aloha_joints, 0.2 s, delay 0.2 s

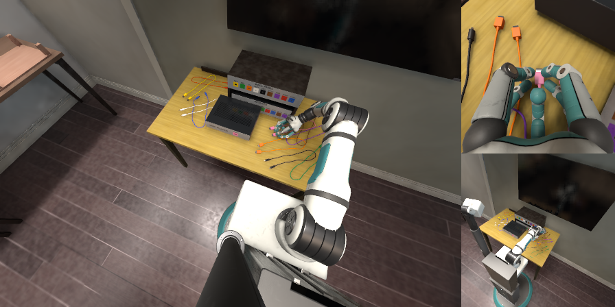R joints 2 75 62 36 78 -2, 617 125 791, -40 59 -70, 80 -14 -58, 26, tips 0 -22 147, 21 -7 147, 12 16 147, 12 -17 93, -19 -6 147. Torso joints 714. Base. Camera 0 210 1637, 39 16 -91, 37 -93 0
[0.038, 1.307, 1.080, 0.636, 1.354, -0.030, 0.16, 0.000, -0.022, 0.147, 0.021, -0.007, 0.147, 0.012, 0.016, 0.147, 0.012, -0.017, 0.093, -0.019, -0.006, 0.147, 0.714, 0.000, 0.000, 0.000]

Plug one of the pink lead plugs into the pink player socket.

[0.025, 1.343, 1.039, 0.631, 1.360, -0.037, 0.16, 0.000, -0.023, 0.147, 0.021, -0.007, 0.147, 0.012, 0.016, 0.147, 0.012, -0.017, 0.094, -0.019, -0.006, 0.147, 0.714, 0.000, 0.000, 0.000]
